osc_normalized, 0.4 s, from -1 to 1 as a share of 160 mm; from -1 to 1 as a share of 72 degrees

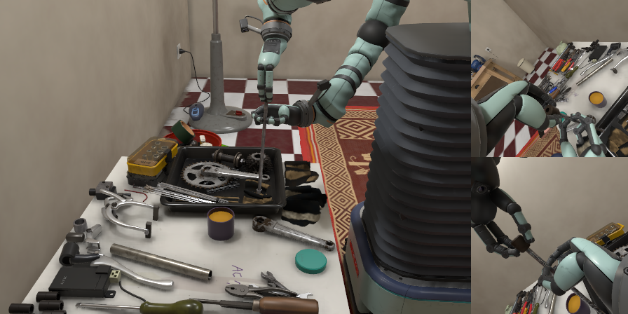R 492 80 605, 37 93 0, 93 -37 0, 0, tips 16 29 91, 16 44 92, 5 38 53. L 486 75 668, -1 0 -100, -10 -99 0, 15, tips 13 -25 104, 18 -53 105, 3 -52 106. Camera 483 937 969, 7 -88 -46, -100 -8 0

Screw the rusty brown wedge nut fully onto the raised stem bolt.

[0.000, 0.000, 0.000, 0.000, 0.000, 0.000, 0.99, 0.000, 0.000, 0.000, 0.000, 0.000, 0.000, 0.000, 0.000, 0.000, 0.000, 0.000, 0.000, 0.000, 0.000, 0.000, 0.44, 0.001, 0.045, 0.005, 0.002, -0.044, 0.004, -0.001, -0.042, 0.005]
